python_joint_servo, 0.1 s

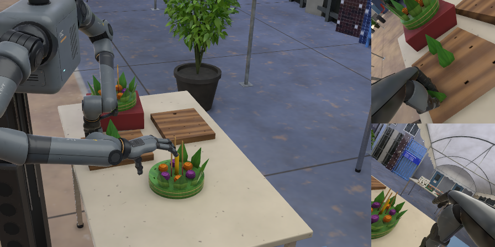R joints -15 72 -23 122 -136 3 -164, 417 -159 272, 37 35 -86, 76 42 50, 96, tips 17 -13 122, 29 106 123, 6 107 125, -18 107 121. L joints 11 64 -80 119 -154 75 8, 140 224 64, 13 -31 -94, 37 -86 34, 6, tips 16 -34 124, 24 -56 126, 6 -57 125, -13 -40 66. Torso joints 867. Base. Camera 547 -1357 1038, -3 88 -47, 100 5 3
right.servo_j([-0.269, 1.257, -0.397, 2.133, -2.372, 0.046, -2.863])
right.gripper.move(0.096)
right.move_thumb(0.017, -0.013, 0.122)
right.move_index(0.029, 0.106, 0.123)
right.move_middle(0.006, 0.107, 0.125)
right.move_ring(-0.018, 0.107, 0.121)
left.servo_j([0.195, 1.117, -1.404, 2.083, -2.692, 1.312, 0.148])
left.gripper.move(0.006)
left.move_thumb(0.016, -0.034, 0.124)
left.move_index(0.024, -0.056, 0.126)
left.move_middle(0.006, -0.057, 0.125)
left.move_ring(-0.013, -0.040, 0.066)
torso.move(0.867)
base.move(0.000, 0.000, 0.000)

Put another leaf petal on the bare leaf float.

right.move_index(0.029, 0.106, 0.124)
left.servo_j([0.195, 1.117, -1.404, 2.082, -2.692, 1.312, 0.148])
left.gripper.move(0.000)
left.move_thumb(0.017, -0.041, 0.122)
left.move_index(0.024, -0.052, 0.124)
left.move_middle(0.006, -0.055, 0.124)
left.move_ring(-0.013, -0.041, 0.066)
